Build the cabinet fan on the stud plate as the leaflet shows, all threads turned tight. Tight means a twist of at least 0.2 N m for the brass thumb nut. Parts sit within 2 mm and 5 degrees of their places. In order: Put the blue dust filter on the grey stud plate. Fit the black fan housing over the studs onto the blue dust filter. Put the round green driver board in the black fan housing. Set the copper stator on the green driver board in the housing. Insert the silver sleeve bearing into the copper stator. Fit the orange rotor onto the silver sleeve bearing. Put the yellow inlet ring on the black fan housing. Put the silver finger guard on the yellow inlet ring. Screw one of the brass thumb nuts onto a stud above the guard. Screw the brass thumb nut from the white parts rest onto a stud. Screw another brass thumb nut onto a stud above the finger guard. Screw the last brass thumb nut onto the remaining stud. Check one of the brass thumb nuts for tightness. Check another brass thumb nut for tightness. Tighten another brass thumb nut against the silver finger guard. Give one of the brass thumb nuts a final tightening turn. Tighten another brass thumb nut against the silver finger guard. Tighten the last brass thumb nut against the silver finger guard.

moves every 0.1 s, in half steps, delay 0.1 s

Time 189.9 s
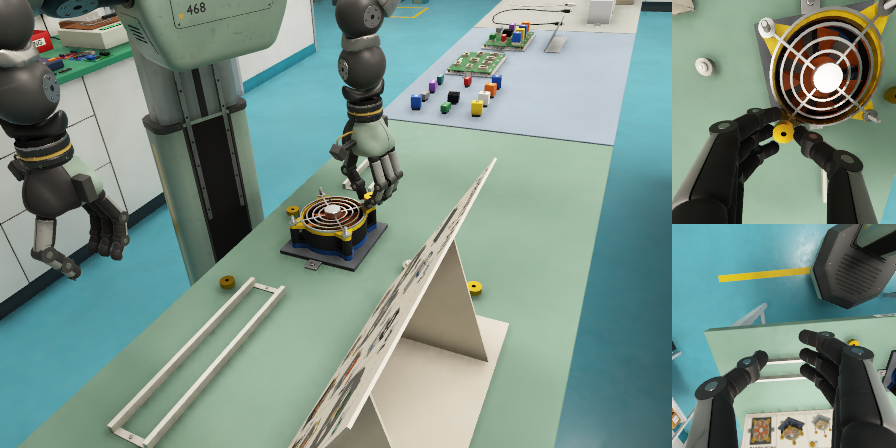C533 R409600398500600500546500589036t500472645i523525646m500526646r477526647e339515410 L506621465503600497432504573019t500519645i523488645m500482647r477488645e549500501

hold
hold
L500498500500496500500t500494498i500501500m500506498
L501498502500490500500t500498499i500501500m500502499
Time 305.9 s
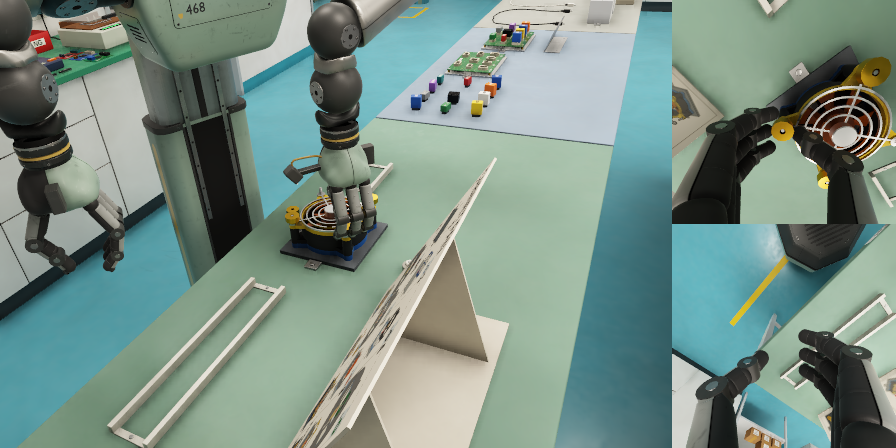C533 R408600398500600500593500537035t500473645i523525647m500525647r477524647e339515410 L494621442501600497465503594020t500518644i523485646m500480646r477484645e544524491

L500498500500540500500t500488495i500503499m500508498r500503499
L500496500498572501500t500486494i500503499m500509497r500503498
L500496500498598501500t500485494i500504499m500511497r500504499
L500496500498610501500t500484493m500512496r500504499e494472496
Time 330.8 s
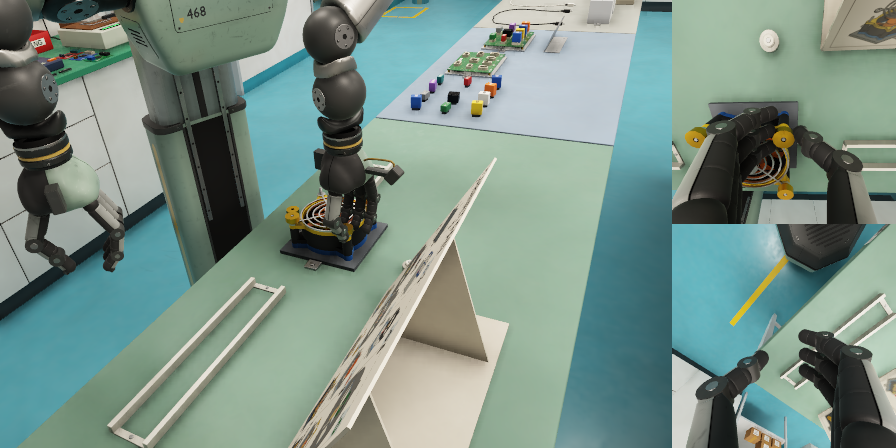C533 R408600398500600500593500537035t500473645i523525647m500525647r477524647e339515410 L496622440501600503444503417019t500519646i523484647m500482647r477485647e537510486

Lt500482492i500508497m500511496r500508497
Lt500482491i500508497m500512495r500508497
L500498506500504500500
L500496506500510500500t500481492i500505499m500515495r500507498
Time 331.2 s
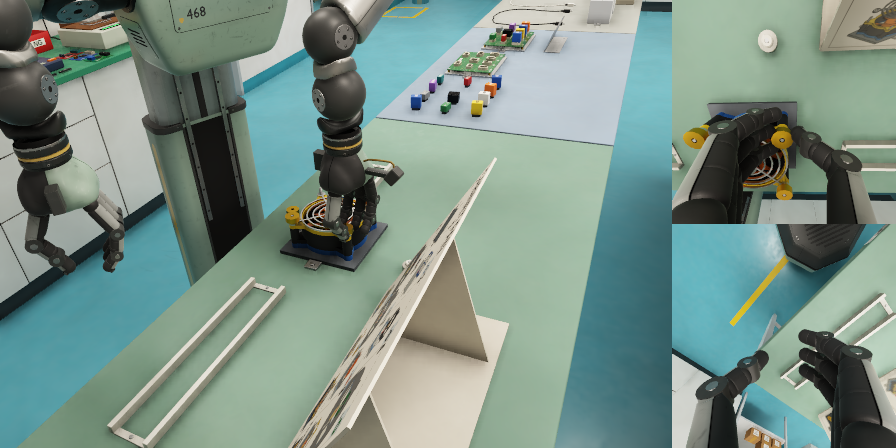C533 R408600398500600500593500537035t500473645i523525647m500525647r477524647e339515410 L496622440501600503444503417016t500516644i523490644m500482647r477488645e537510486

L500496504500522500500
L500496504500538500500
L498496505497560499500
L495496504497584499500e477470490
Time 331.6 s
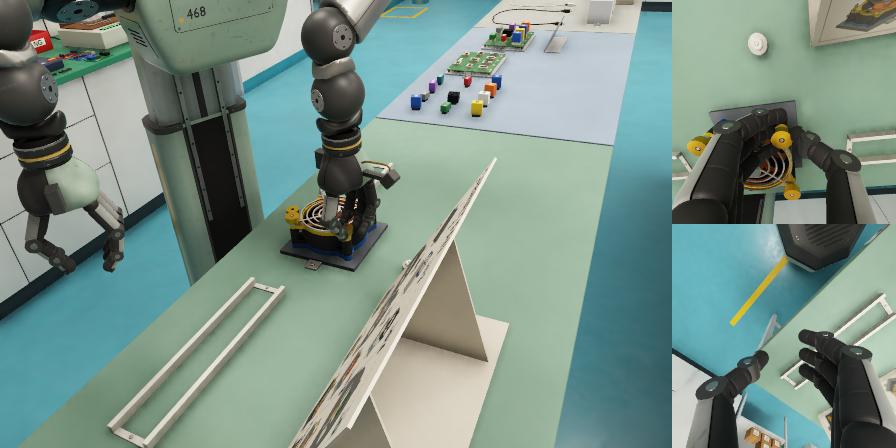C533 R408600398500600500593500537035t500473645i523525647m500525647r477524647e339515410 L495622440502600503431503428015t500515644i523494643m500483647r477489645e535509486

L495496504498596501500
L498498505500600500500t500483492m500517494r500503499
L501498504499572498500
L504496505499534498500
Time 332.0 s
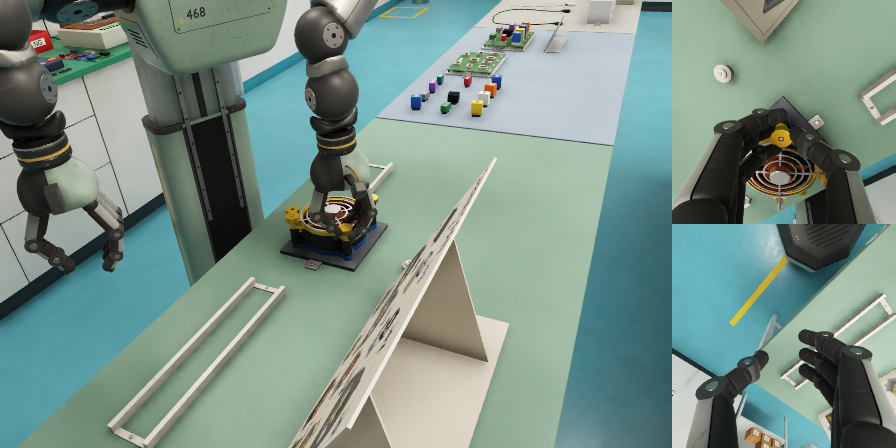C533 R408600398500600500593500537035t500473645i523525647m500525647r477524647e339515410 L494622440503600501401503484016t500515644i523494643m500481647r477492644e531503484

Lm500520492r500499500
L507498501
hold
L507498501500510500500
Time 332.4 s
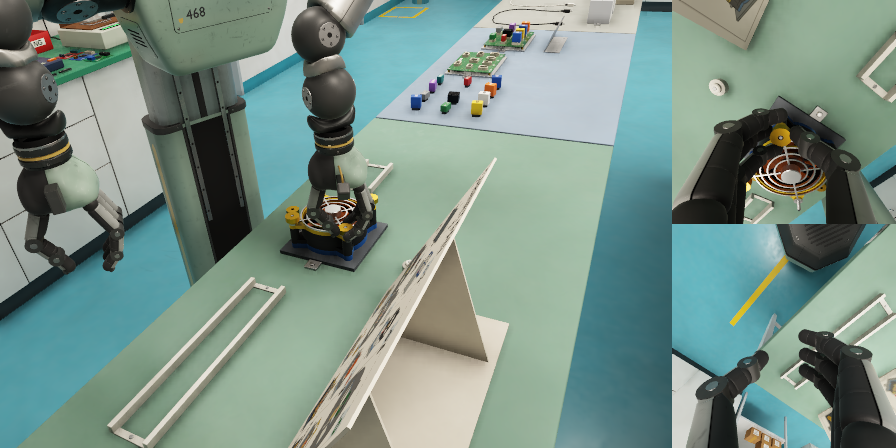C533 R408600398500600500593500537035t500473645i523525647m500525647r477524647e339515410 L494622440504600501400504498018t500515644i523494643m500480648r477493644e530502484

L505498502498522501500
L504496500498530501500
L504498500499530498500
L504498500499522498500
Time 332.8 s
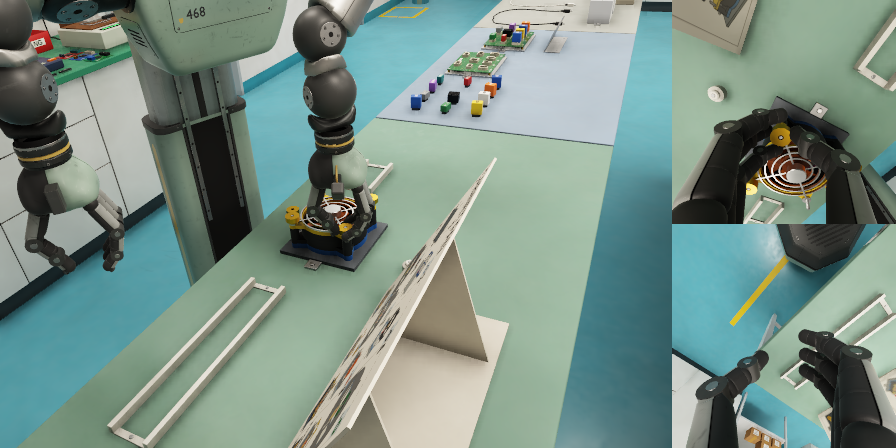C533 R408600398500600500593500538035t500473645i523525647m500525647r477524647e339515410 L493622441503600500401503511018t500515644i523494643m500479648r477493644e530501484

hold
Lm500521492r500497501
hold
hold
L506496500500510500500
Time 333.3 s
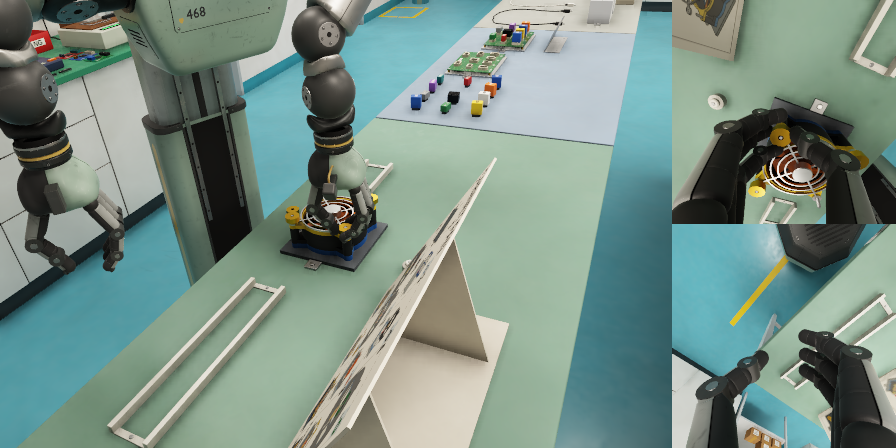C533 R408600398500600500593500537035t500473645i523525647m500525647r477524647e339515410 L493622441503600500402503521017t500515644i523494643m500480647r477493644e529500484

L504496500500522500500
L504496500497530499500
L503498501497530499500
L503498503500522500500
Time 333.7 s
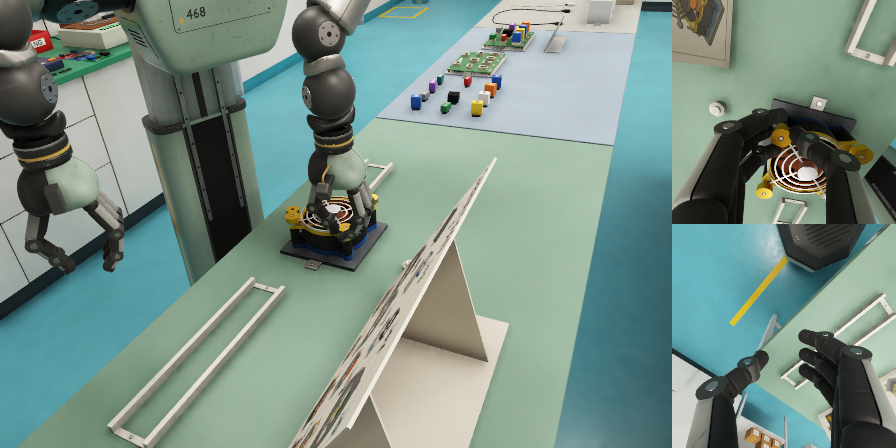C533 R408600398500600500593500537035t500473645i523525647m500525647r477524647e339515410 L493622440503600499406503533015t500515644i523494643m500481647r477492644e528499483

hold
L504498500
hold
Lt500486494m500518493
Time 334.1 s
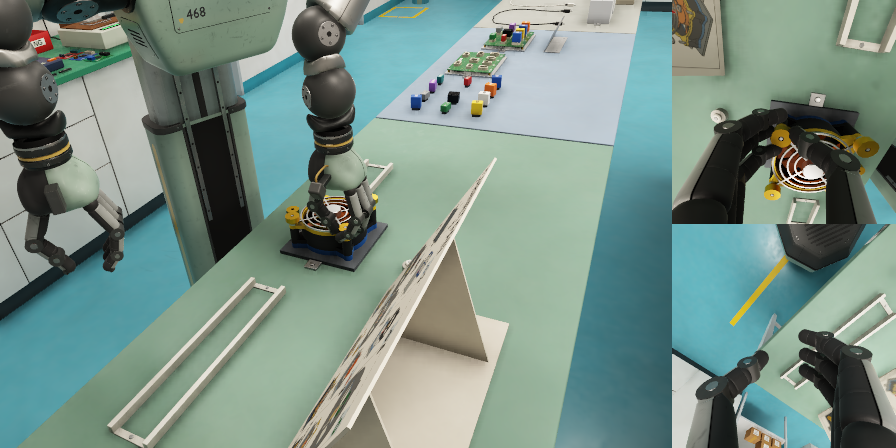C533 R408600398500600500593500537035t500473645i523525647m500525647r477524647e339515410 L493622441503600500409503542015t500515644i523494643m500481647r477492644e528499483

Lt500493497m500508497r500499500
Lt500501500m500500501r500499500
Li500499500m500499500
Lr500498500
Lt500500499i500498500m500499499
Lt500501499i500497500m500498499r500496500
Lt500505500i500492501m500495500r500490501
Lt500510500i500486502m500493500r500483502
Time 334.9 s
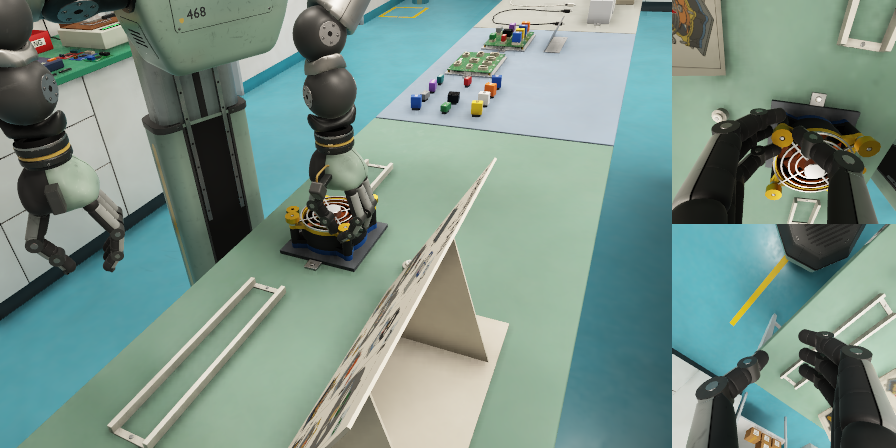C533 R408600398500600500593500537035t500473645i523525647m500525647r477524647e339515410 L494622440503600500409503542022t500519644i523492643m500479647r477490643e528498483

Lt500511501i500486503m500495500r500481503
Lt500506500i500489502m500498500r500490502
Lt500502501m500501500r500497501
Lt500499500i500497501r500502500
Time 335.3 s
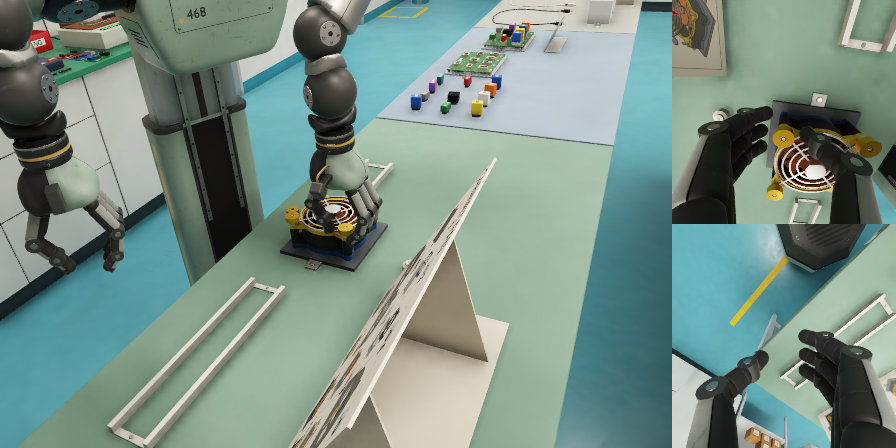C533 R408600398500600500593500537035t500473645i523525647m500525647r477524647e339515410 L494622440503600499409503542036t500528645i523478646m500474647r477473646e528498483

Li500498501
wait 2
L502478506
L507458512498496501500
L528452536498486501500
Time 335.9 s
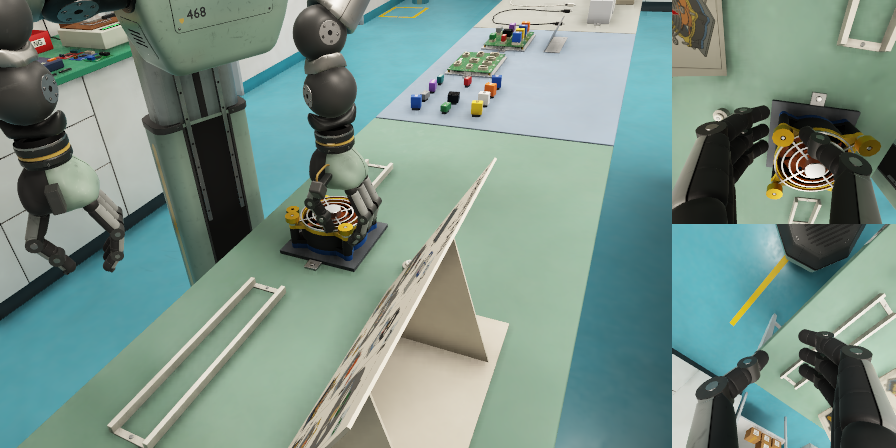C533 R408600398500600500593500537035t500473645i523525647m500525647r477524647e339515410 L494621440503600500409503542034t500527645i523475647m500475647r477475646e528497484

L548460560500476500500
L560470575500470500500e556470564
L565480581501468502500e562482572
L565486581501466502500e574506582
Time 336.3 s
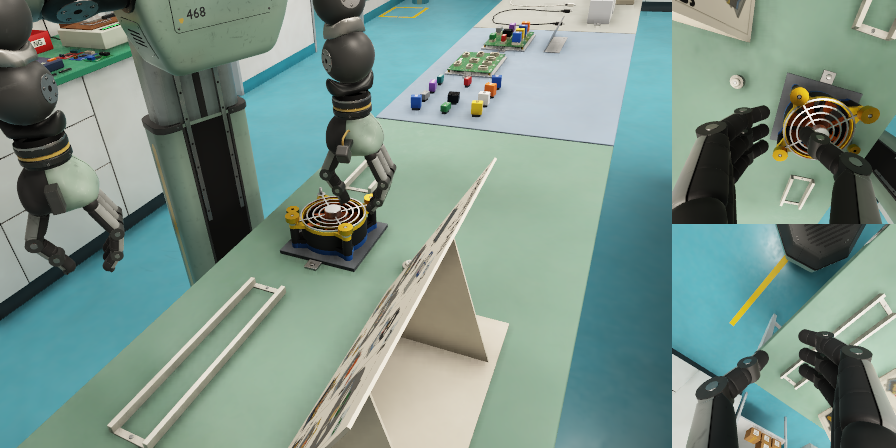C533 R408600398500600500593500537035t500473645i523525647m500525647r477524647e339515410 L503612451503600499404503527034t500527645i523475647m500475647r477475646e538490495

L566486583501464502500e581524594
L566486583501466502500e576526603
L567486585501466502500e565528607
L566484583500466500500e554528612
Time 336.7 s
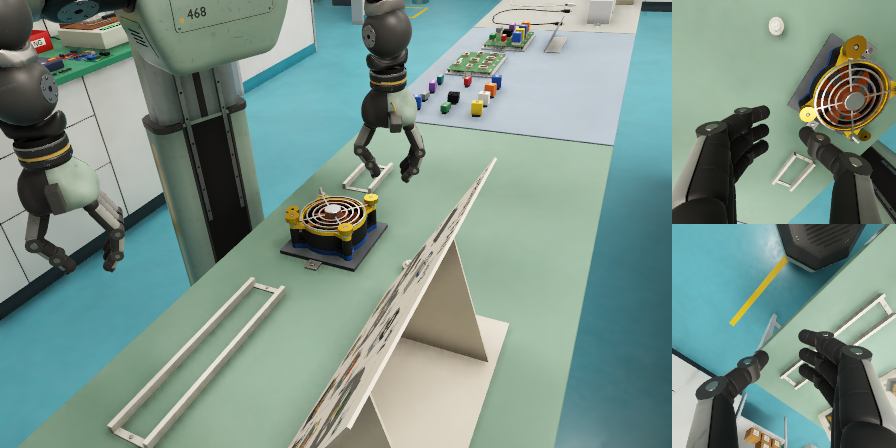C533 R409600398500600500593500537035t500473645i523525647m500525647r477524647e339516410 L517609468502600499400502502034t500527645i523475647m500475647r477475646e555493516

L565484581500466500500e545532616
L566486583503466501500e536534621
L566486583503466501500
L563486582502466499500
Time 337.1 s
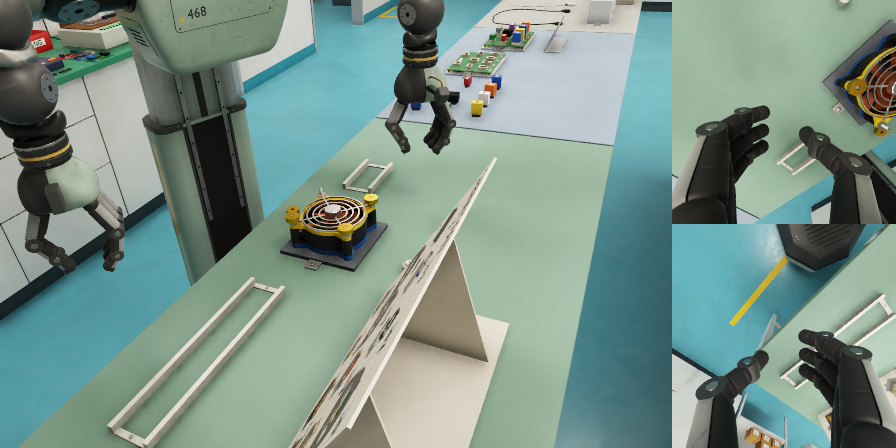C533 R408600398500600500593500537035t500473645i523525647m500525647r477524647e338516411 L532606486501600499403501476034t500527645i523475647m500475647r477475646e566499543

L563484582500466500500
L565484581501468502500
L565486581501466502500
L563486580502466499500e479532597
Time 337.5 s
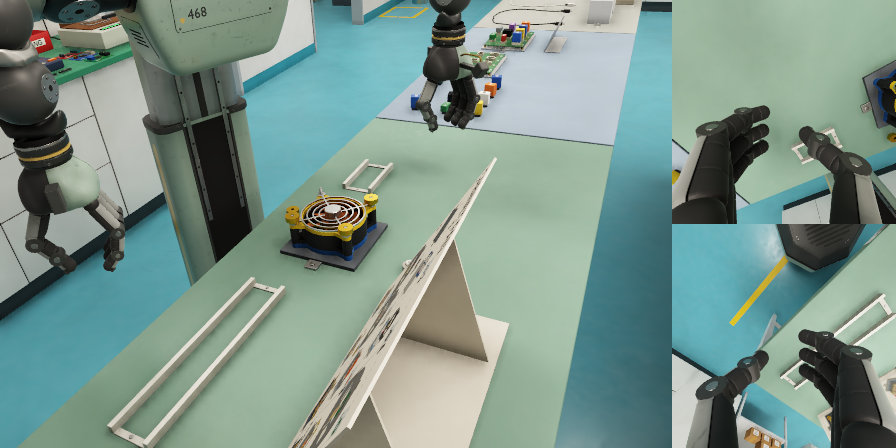C533 R409600398500600500593500537035t500473645i523525647m500525647r477524647e338516411 L546602503500600499412500453034t500527645i523475647m500475647r477475646e566505570

L559488576502470499500e475534583
L544492556502478499500
L528500536502486499500
L514500518502492499500
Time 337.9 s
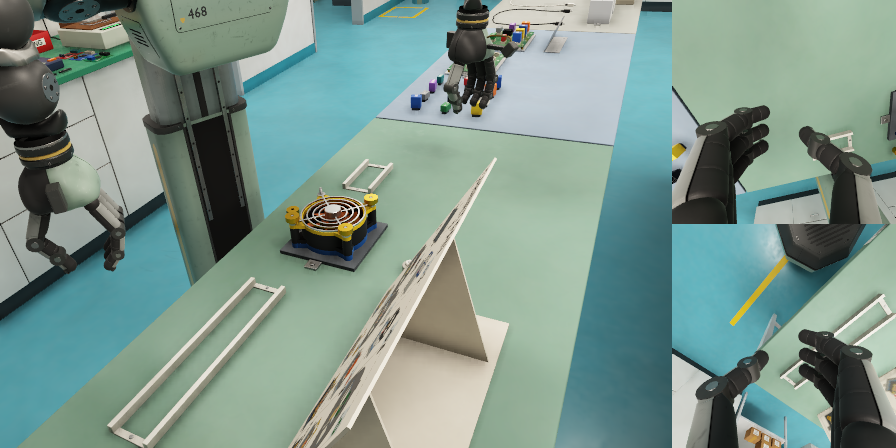C533 R409600398500600500593500537035t500473645i523525647m500525647r477524647e339516410 L559600518499600500424499434034t500527645i523475647m500475647r477475646e561514589

hold
hold
hold
hold
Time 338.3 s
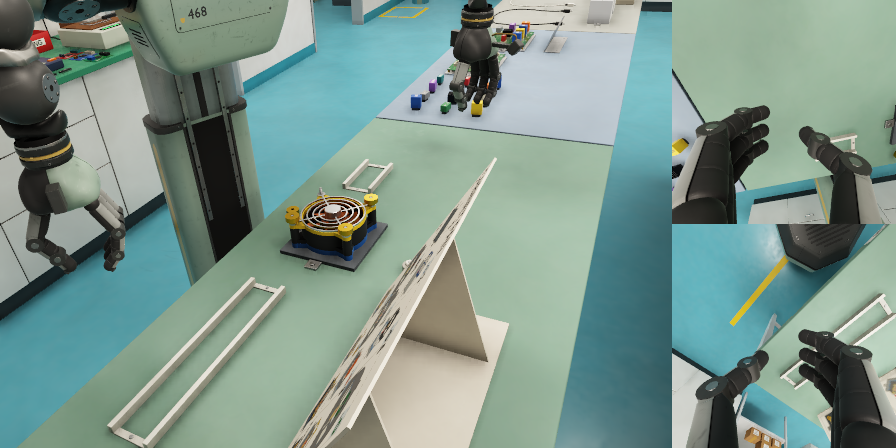C533 R409600398500600500593500537035t500473645i523525647m500525647r477524647e339516410 L561600520500600500427500432034t500527645i523475647m500475647r477475646e561515591

hold
L498500501
L497500499
hold
hold
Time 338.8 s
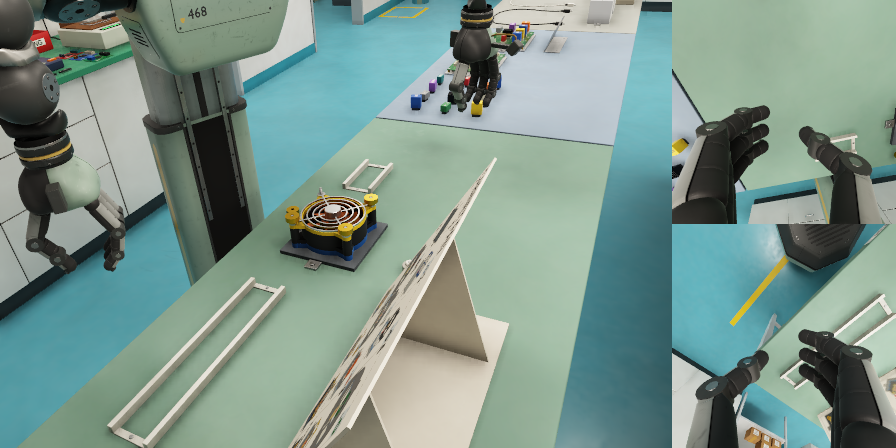C533 R409600398500600500593500537035t500473645i523525647m500525647r477524647e339516410 L561600520500600500427500432034t500527645i523475647m500475647r477475646e561515591

hold
B496500500
B483501501
B467502502
B456502502
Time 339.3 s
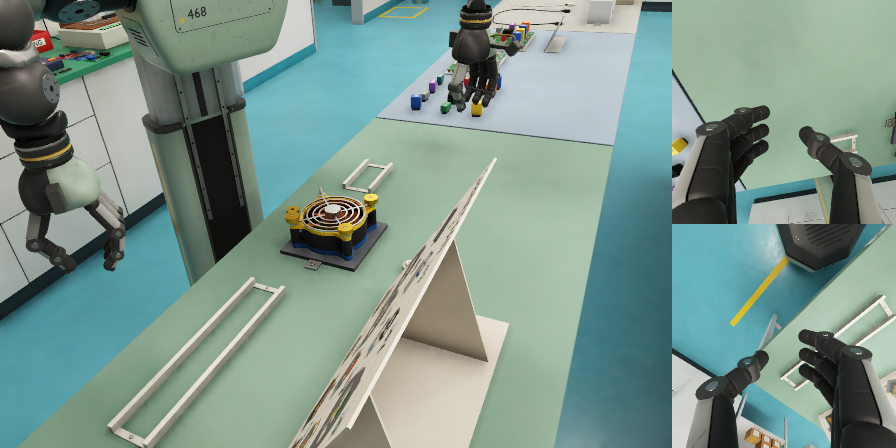C533 R408601399500600500593500538035t500473645i523525647m500525647r477524647e337516413 L560601521499600501427500432034t500527645i523475647m500475647r477475646e559515593

B454502502
B460501501
B475501501
hold
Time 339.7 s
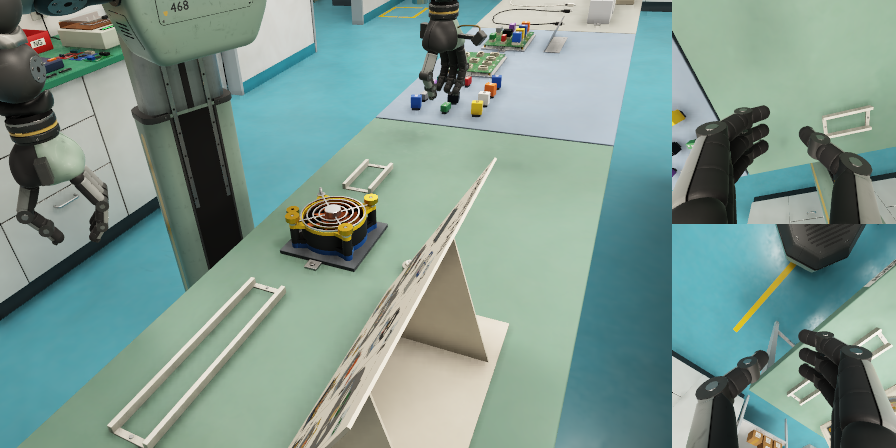C533 R396599417501600499592500538035t500473645i523525647m500525647r477524647e326516427 L547600539500600500427500431034t500527645i523475647m500475647r477475646e548515609

hold
hold
hold
hold
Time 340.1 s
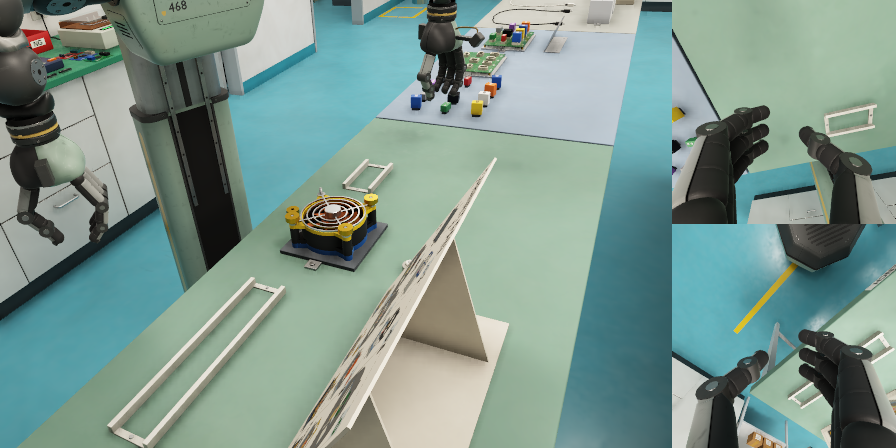C533 R397601416500600500592500538035t500473645i523525647m500525647r477524647e326515428 L548601539499600501427500431034t500527645i523475647m500475647r477475646e547515610

hold
hold
hold
hold
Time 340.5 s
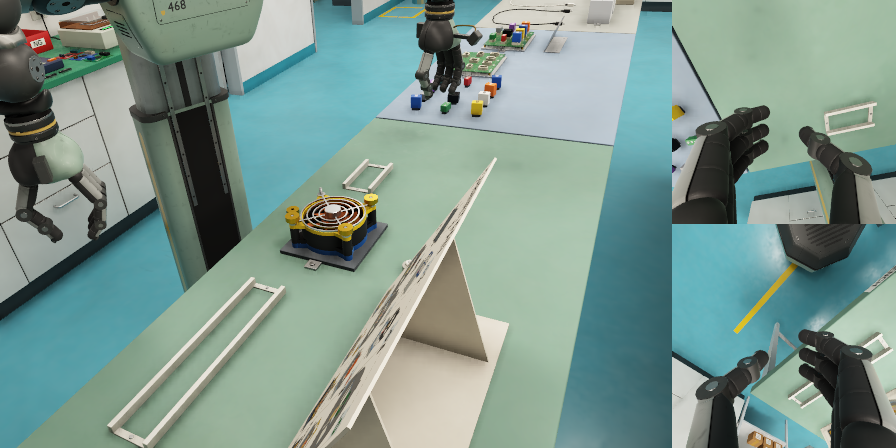C533 R395600417501600500592500538035t500473645i523525647m500525647r477524647e326516429 L546600540500600500427500431034t500527645i523475647m500475647r477475646e546515611

hold
R507500512500488500500t500499500i500501500m500501500r500502500
R519504525500472500500
R537508539500452500500
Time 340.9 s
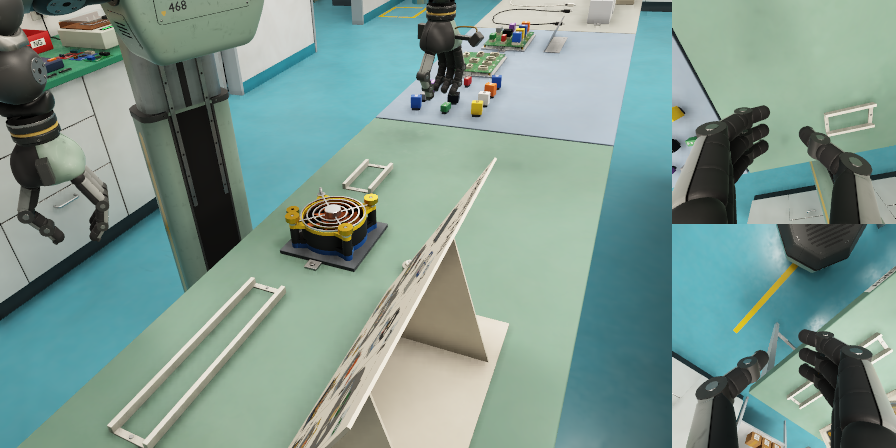C533 R397600417500600500591500541035t500473645i523525647m500525647r477525647e326515428 L547600539500600501427500431034t500527645i523475647m500475647r477475646e547515611

R554512549500432500500
R563516561500418500500e579468461
R568518567500412500500e596464461
R570518571500408500500e612470463
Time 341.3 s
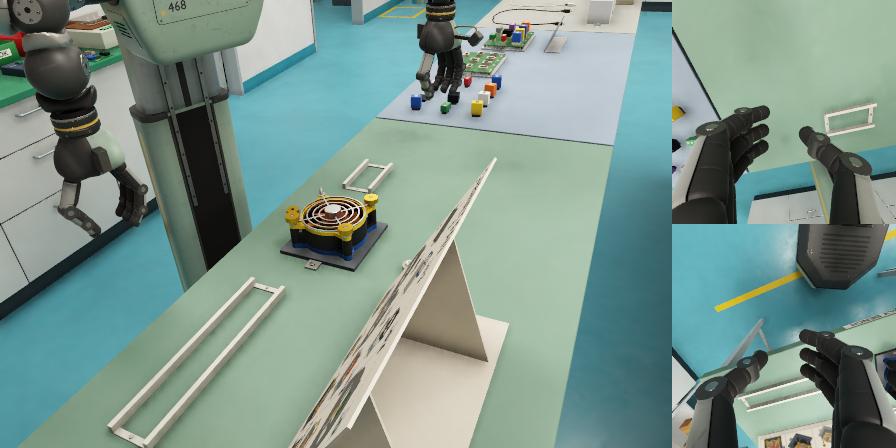C533 R407603427499600500563501578036t500472645i523526647m500526647r477526647e339510421 L547600540500600500427500431034t500527645i523475647m500475647r477475646e547515611

R570518571502408499500e617478470
R571516568502408499500e620484477
R570516567502408499500e627486488
R570518567502410499500
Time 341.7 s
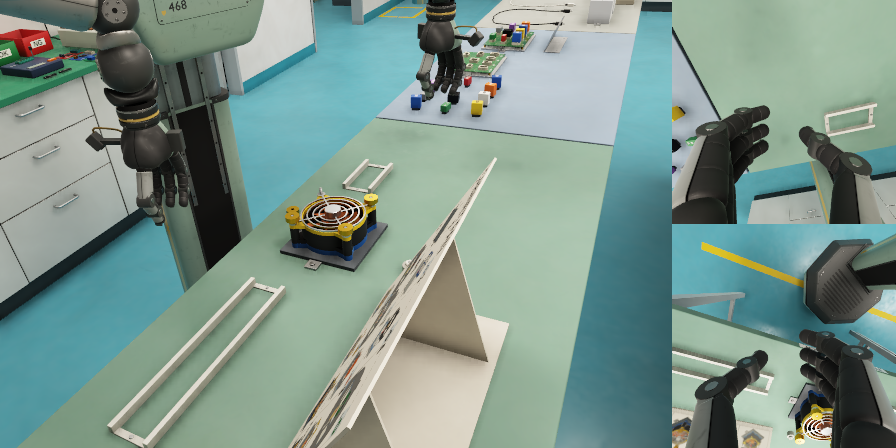C533 R423607442499600499497501600036t500472645i523526647m500526647r477526647e365504414 L547600540500600500427500431034t500527645i523475647m500475647r477475646e547515611

R570518567502410499500
R568518567502410499500
R569518569502408499500e622504524
R568516567503410501500e617502533
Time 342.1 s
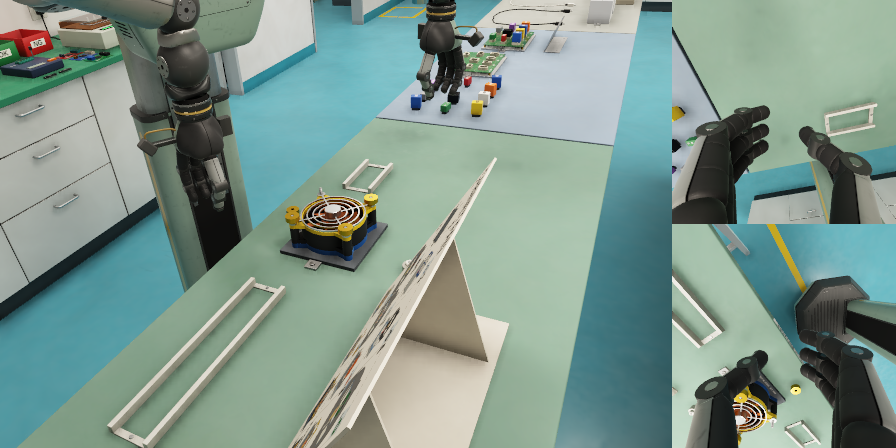C533 R439612456498600499435500576036t500472645i523526647m500526647r477526647e392504415 L547601540500600500427500431034t500527645i523475647m500475647r477475646e546515611

R569516565503410501500e608506538
R570518567502408499500e605508546
R567520565502410499500e596510550
R563522561503416501500e586512552
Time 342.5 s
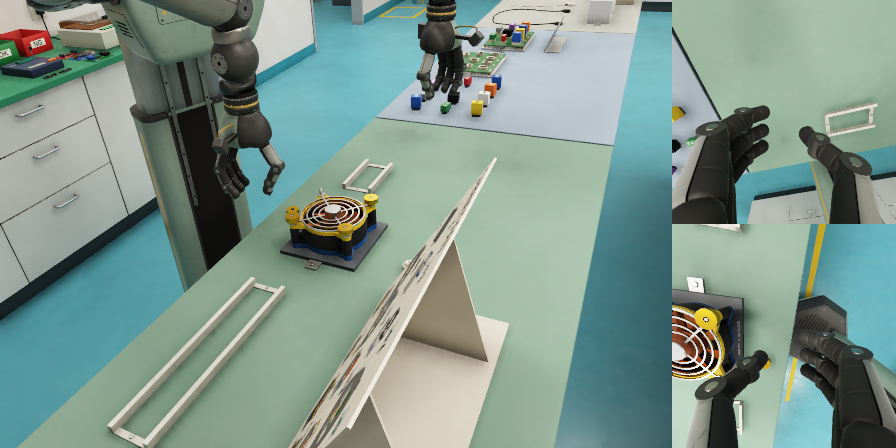C533 R455616471497600499402498517036t500472645i523526647m500526647r477526647e418505423 L547600540500600500427500431034t500527645i523475647m500475647r477475646e546515611

R554528554503428501500e575516552
R531534533502456499500
R512536514501480497500
R498522501
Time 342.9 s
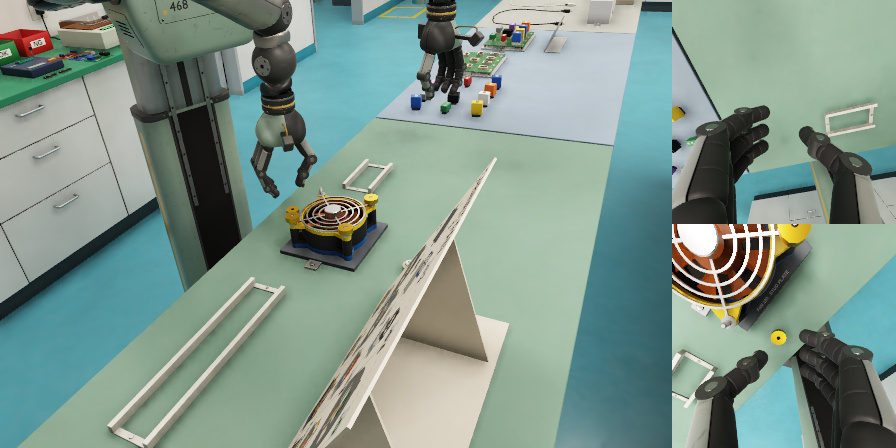C533 R467622482497600499406496466036t500472645i523526647m500526647r477526647e434508433 L547601540500600500427500431034t500527645i523475647m500475647r477475646e547515611

hold
hold
hold
hold
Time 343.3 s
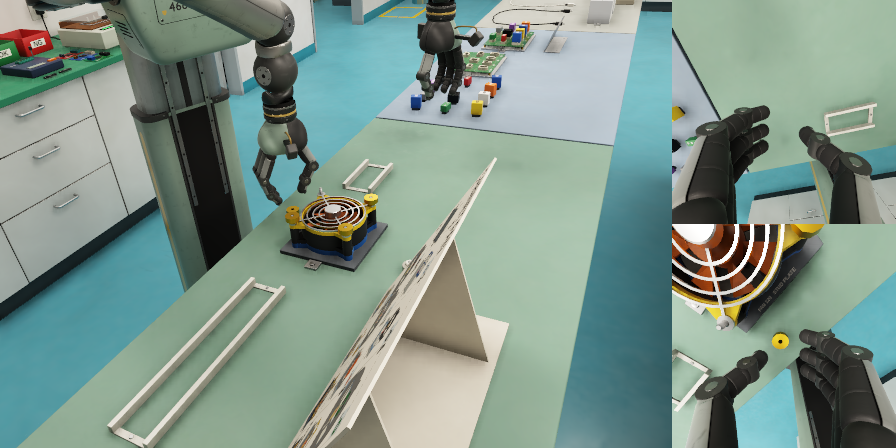C533 R467625482497600499407497464036t500472645i523526647m500526647r477526647e434511434 L547600540500600500427500431034t500527645i523475647m500475647r477475646e547515611

hold
R497500499
R495500498
hold
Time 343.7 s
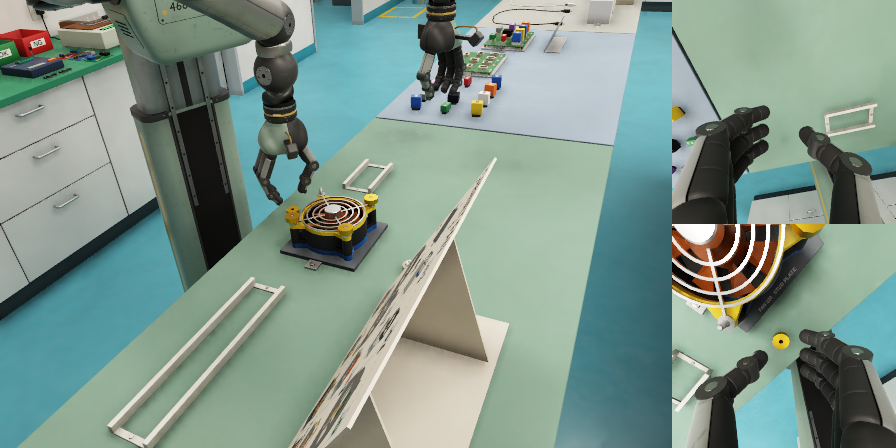C533 R467625482498600499407497465036t500472645i523526647m500526647r477526647e434511433 L547601540500600500427500431034t500527645i523475647m500475647r477475646e547515611

hold
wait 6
R501512502500492500500
R501526504500486500500
R501536504500484500500
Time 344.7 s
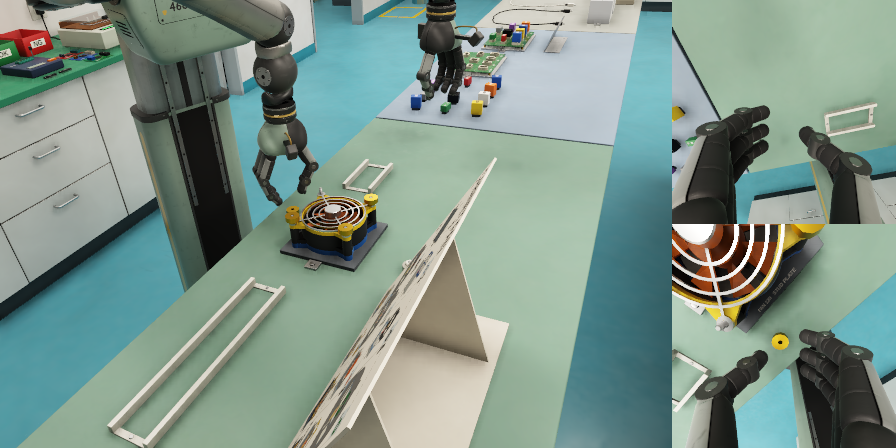C533 R467626482498600499407497462036t500472645i523526647m500526647r477526647e435511434 L547600540500600500427500431034t500527645i523475647m500475647r477475646e547515611

R501540504500486500500
R501534502500492500500
R496526501
hold
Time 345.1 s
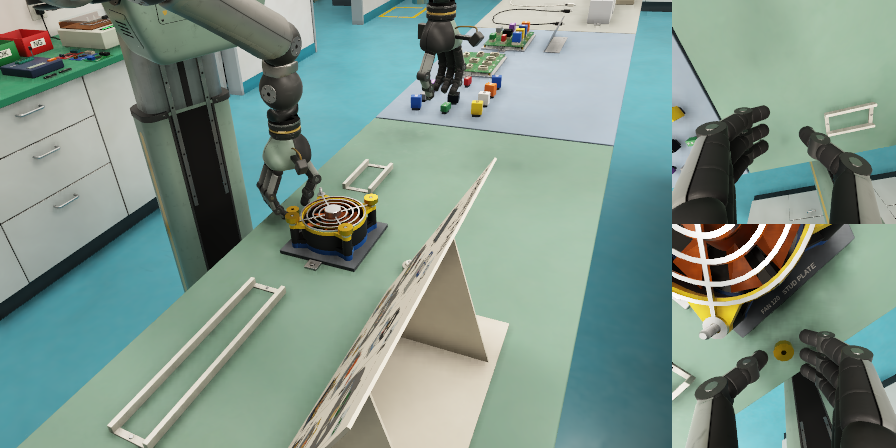C533 R468634483497600499411497454036t500472645i523526647m500526647r477526647e437517435 L547601540500600500427500431034t500527645i523475647m500475647r477475646e547515611

R498502501
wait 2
Rt500501500i500497500m500498500r500498500
Rt500505500i500494500m500494500r500495500
Rr500495500
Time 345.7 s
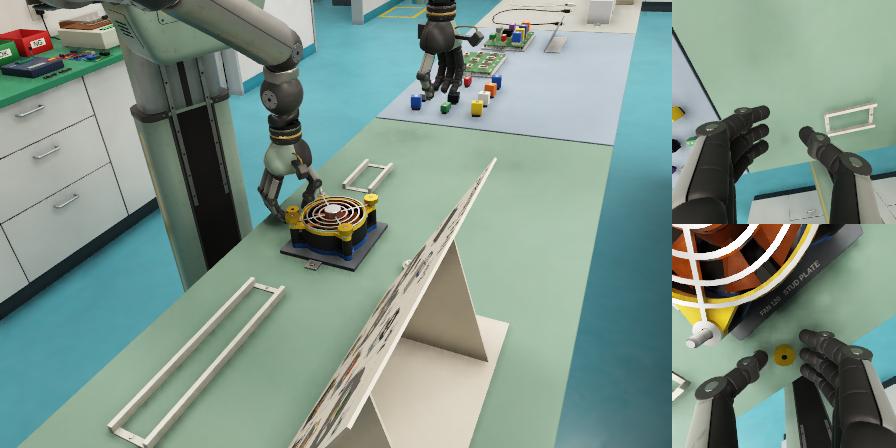C533 R468636483497600499411497454035t500472645i523525647m500525647r477526647e438518435 L547601540500600500427500431034t500527645i523475647m500475647r477475646e547515611

Rt500505500i500494500m500494500r500495500
Rt500505500i500495500m500495500r500495500
Rt500505500r500495500
Rt500503499i500498499m500497499r500498499
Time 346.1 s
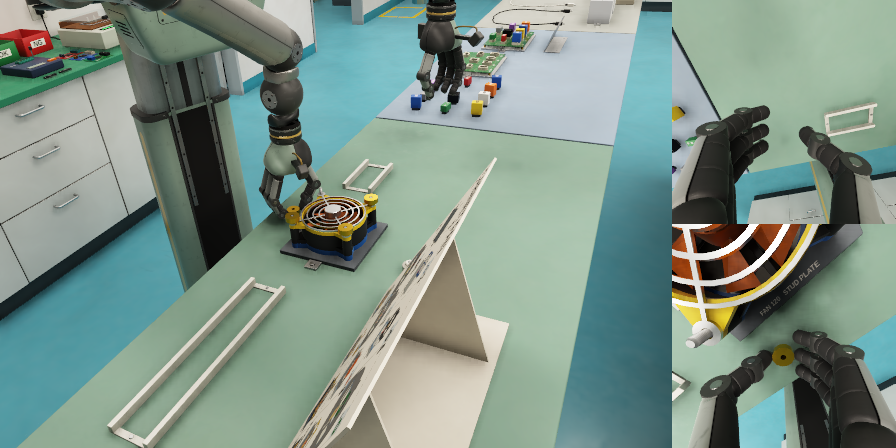C533 R468636483497600499411497454024t500478645i523518647m500519647r477519647e438518435 L547601540500600500427500431034t500527645i523475647m500475647r477475646e547515611

Rt500511496i500494497m500493497r500495498
Rt500517493i500491497m500489496r500493497
Rt500514494i500494498m500490496r500494498
Rt500512496i500495499m500487496r500495499
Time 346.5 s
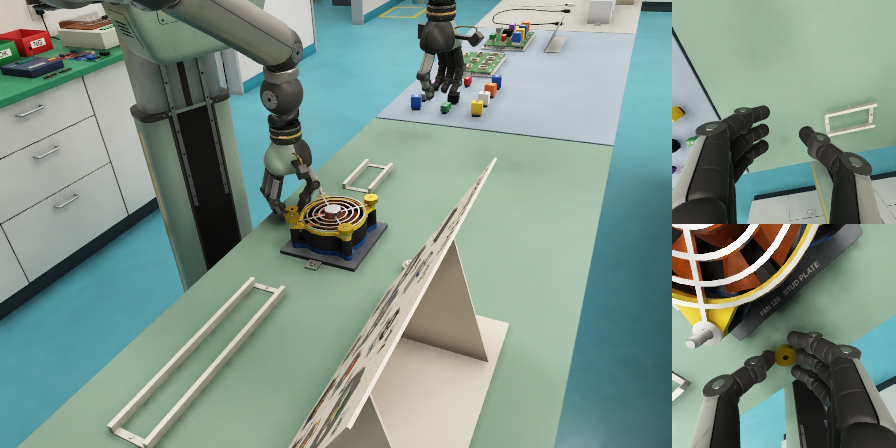C533 R468636483497600499411497454021t500483643i523512645m500521647r477513645e438518435 L547601540500600500427500431034t500527645i523475647m500475647r477475646e547515611

Rt500508498i500498500m500484496r500498500
Rt500506498i500499500m500485495
R496496500t500504499i500501501m500488497r500501501
R497486499t500503499i500502501m500490497r500503501
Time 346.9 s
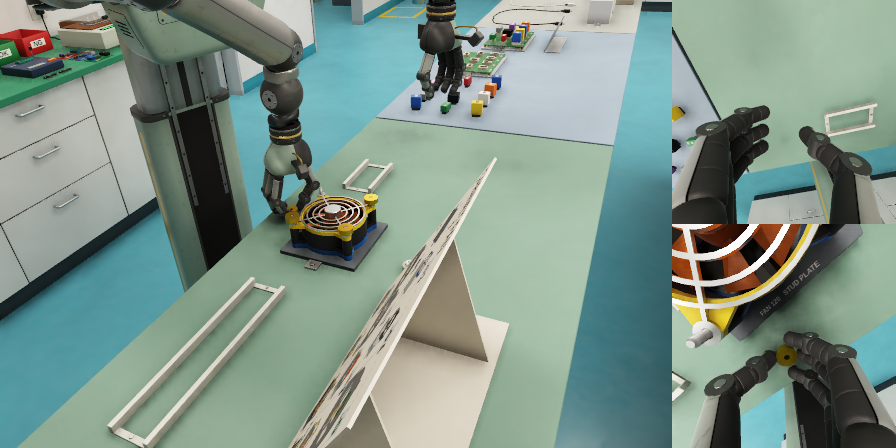C533 R468636483497600499411497454021t500483644i523509644m500521648r477511644e438518435 L547601540500600500427500431034t500527645i523475647m500475647r477475646e547515611

R500472500499496498500t500502500i500503501r500503501
R502448499501488497500t500501500i500503501m500491498r500503501
R507430497502474499500t500501500i500503501m500492498
R516438491500446500500r500502501e496438510
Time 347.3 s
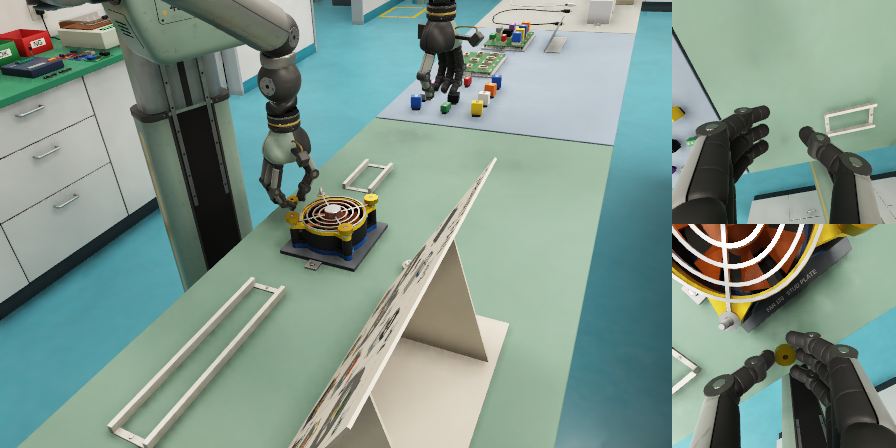C533 R469628482498600499414498448022t500481645i523512645m500520647r477514645e436514435 L547601540500600500427500431034t500527645i523475647m500475647r477475646e547515611

R525458488500420500500t500502499e503446518
R529468486503408501500t500502499i500501500m500494498r500502500e504456520
R531470485502408499500i500501500e504460520
R529470486501408497500m500493498e502458521
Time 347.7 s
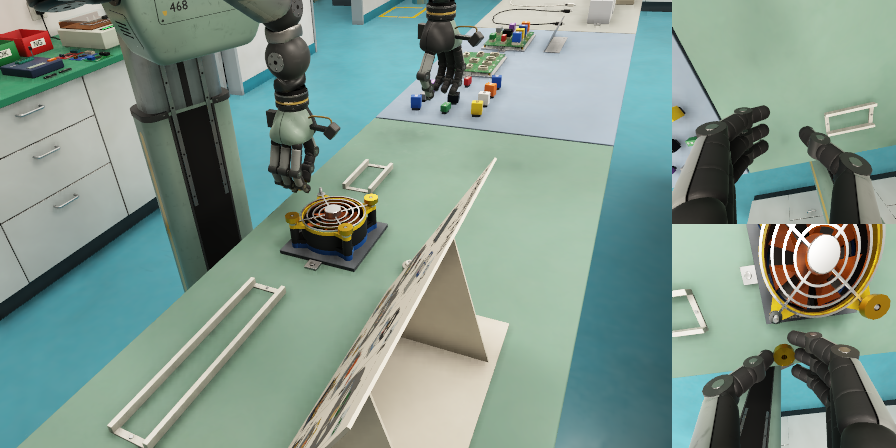C533 R475619480499600498458498409022t500479645i523513646m500519647r477515646e436502438 L547601540500600500427500431034t500527645i523475647m500475647r477475646e546515611

R529468486499406498500t500505499i500499500m500493498r500499500
R529470486500408500500t500507498m500492498r500498500
R528474489500414500500t500508498i500498500
R519494493500442500500
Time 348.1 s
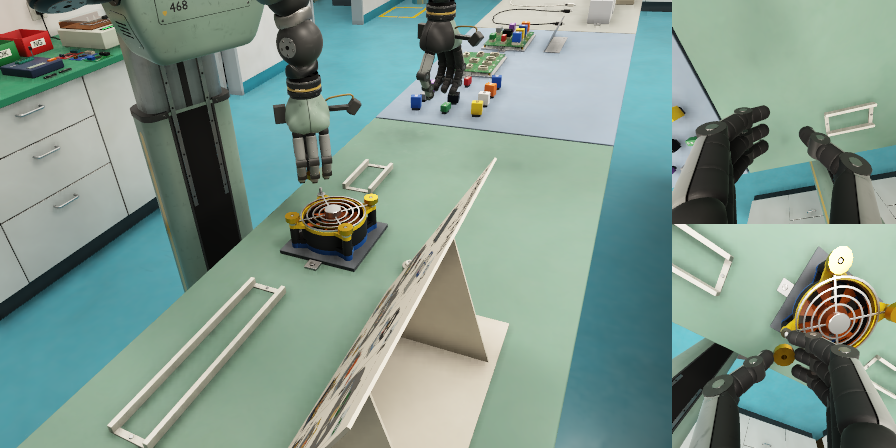C533 R482613477500600498525498403022t500480645i523513646m500519647r477515646e436492442 L547600540500600500427500431034t500527645i523475647m500475647r477475646e547515611

R507514495500472500500t500505499
R499514498499490498500t500503499i500501500m500492498
Rt500502499m500493498r500501500
Rt500501499i500502500m500494498
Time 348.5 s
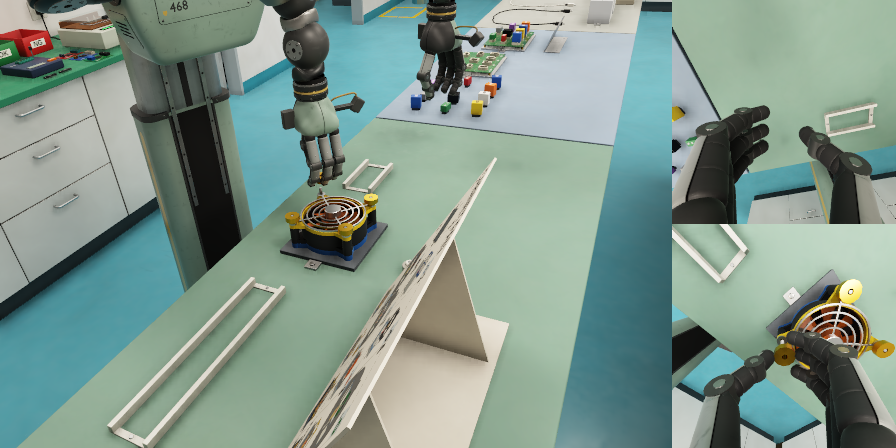C533 R484614476501600498544497410022t500480645i523512646m500520648r477514646e438492444 L547601540500600500427500431034t500527645i523475647m500475647r477475646e546515611

R496498501500500500500r500502500
hold
Rt500505499m500493498r500500501
Rt500508498i500498500m500492498r500498500
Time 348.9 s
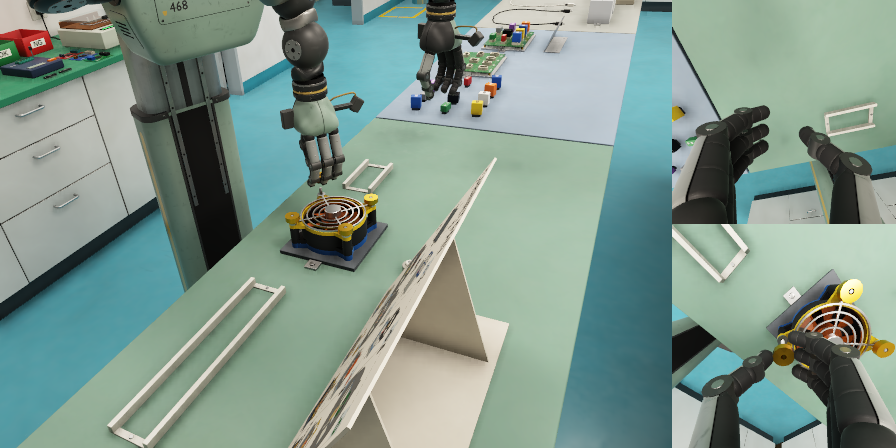C533 R484614476501600497545497411022t500479645i523514646m500519647r477516646e438492444 L547600540500600500427500431034t500527645i523475647m500475647r477475646e546515611

Rt500509497i500497499r500497499
Rt500507498
R497500499t500505499i500499500r500499500
R497504499t500503499i500501500m500492497r500501500
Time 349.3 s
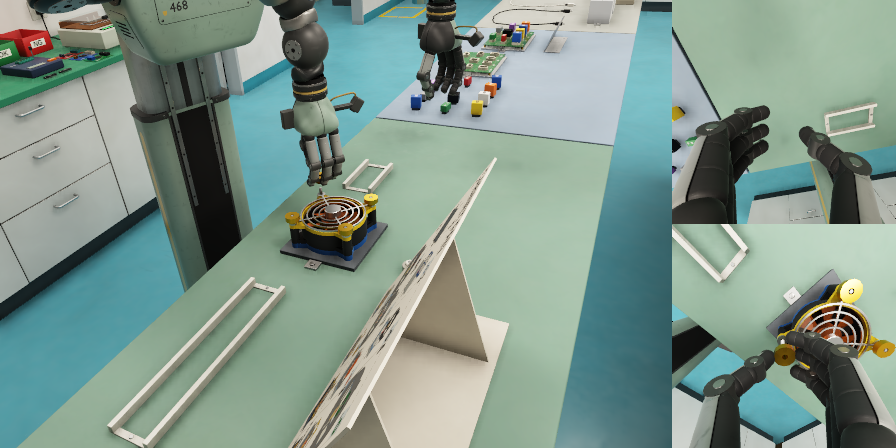C533 R484614476501600497544497410021t500481645i523511645m500520648r477513645e438492444 L547601540500600500427500431034t500527645i523475647m500475647r477475646e547515611

R496510501t500502500i500502501m500493498r500502501
R496514501
R498514501t500502500
R497510499i500501500m500495498r500501500
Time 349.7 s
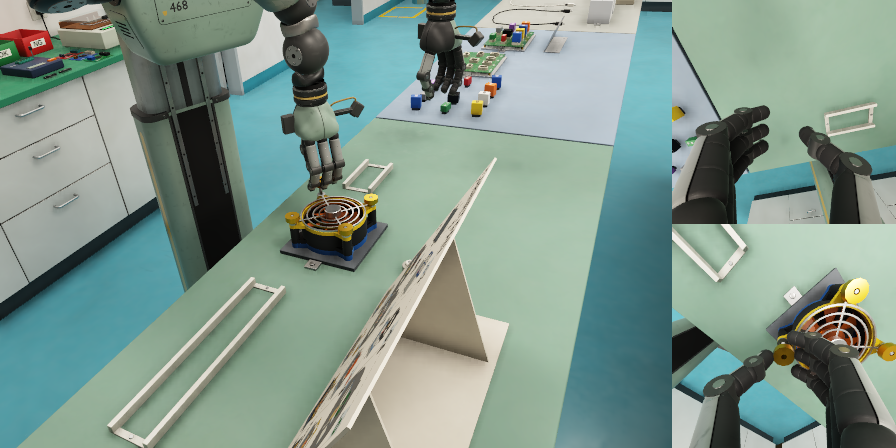C533 R484617476501600498544497410022t500479645i523513646m500519648r477515646e438493444 L547601540500600500427500431034t500527645i523475647m500475647r477475646e547515611

R496506500t500502499i500501500r500501500
R496504501m500496499
R498504501r500501500
Rt500503499m500495499
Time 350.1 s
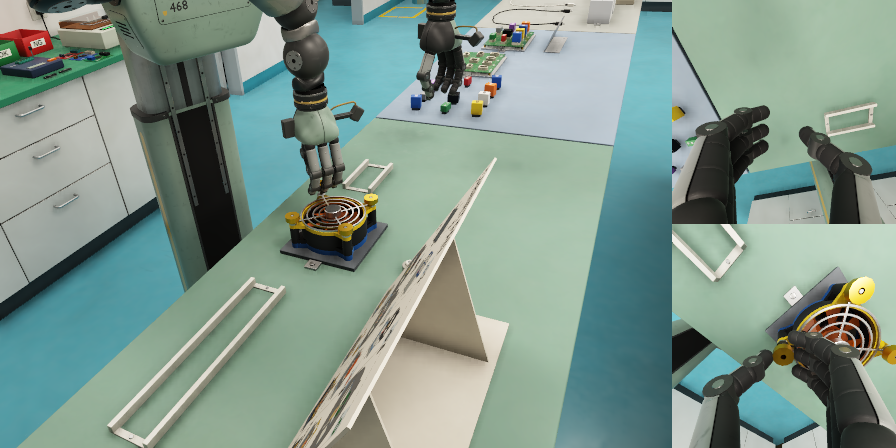C533 R483618476501600497544497410023t500478645i523514646m500519647r477516646e439495444 L547600540500600500427500431034t500527645i523475647m500475647r477475646e547515611

Rt500505499r500499500
Ri500499500m500494498
hold
Rt500505498
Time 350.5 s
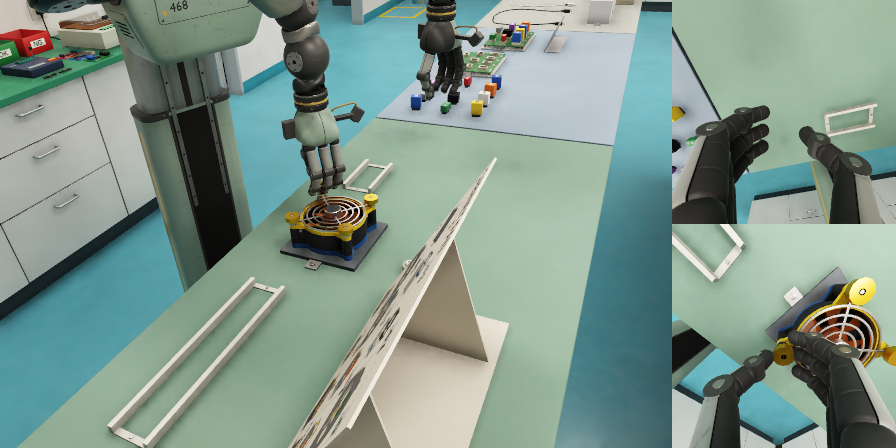C533 R484619476501600497544497410022t500479645i523513646m500519647r477515646e439495444 L547601540500600500427500431034t500527645i523475647m500475647r477475646e547515611

R497500499500488500500t500510496i500497499m500491497r500497499
R497502499500472500500t500514494i500495498m500489496r500495498
R497504499500462500500t500513495
R497506499500456500500t500513496m500487496
